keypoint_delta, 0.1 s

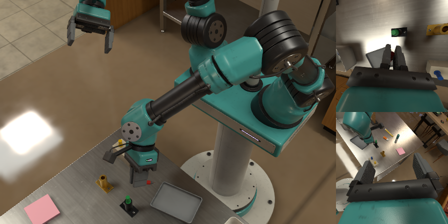R -209 699 859, 1 39 -92, -89 -42 -19, 94. L -74 944 572, -11 87 -48, -49 38 79, 10. Camera 1043, 1 75 66, 100 -1 0

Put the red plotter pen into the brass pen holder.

R500500500 L485501515501482468496489488
